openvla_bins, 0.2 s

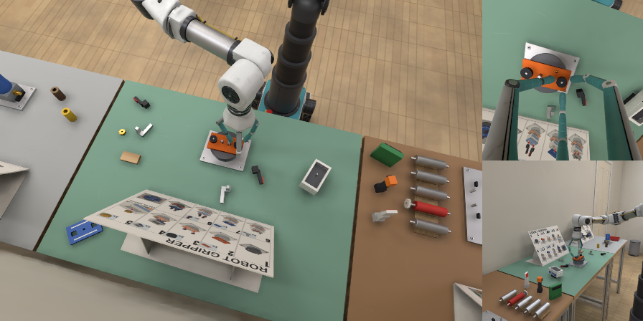R -9 -54 880, -2 39 92, 87 45 -17, 38, tips 0 -25 199, 22 12 199, -22 13 200. Base. Camera 875, 2 -39 -92

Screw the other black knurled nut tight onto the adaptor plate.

128 128 128 130 96 51 55 128 128 128 128 128 128 128 128 128 128 128 128
